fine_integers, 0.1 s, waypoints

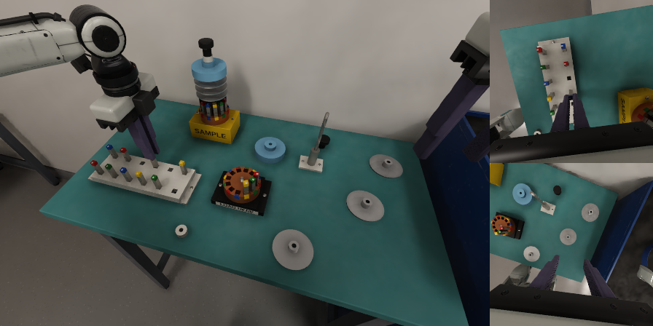R 404 -269 228, 0 0 -100, 0 -100 0, 60. L 505 256 76, 0 0 -100, 98 -20 0, 9. Base. Head 5 49. Camera 148 7 462, 66 5 -75, 8 -100 0
40387,-26857,22770,31381,14,-63,6045,50477,25641,7559,24278,19904,37,881,0,0,0,810,8489

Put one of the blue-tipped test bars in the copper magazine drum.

40397,-26785,22831,31417,-2,2,6045,50427,25175,12370,24252,19994,-24,0,6,6,6,884,8480
